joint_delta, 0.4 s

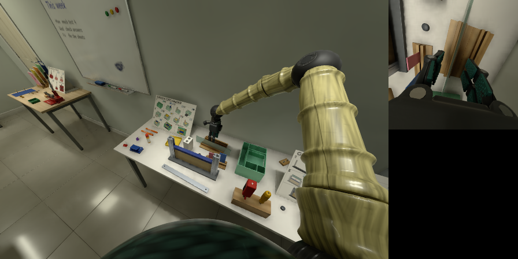R joints 116 28 29 93 120 44 -12, 798 -250 132, 0 1 -100, 77 -63 0, 50. Torso joints 720. Base. Camera 133 -12 826, 74 -10 -66, -14 -99 0

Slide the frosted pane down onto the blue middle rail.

R492498500496498495501474
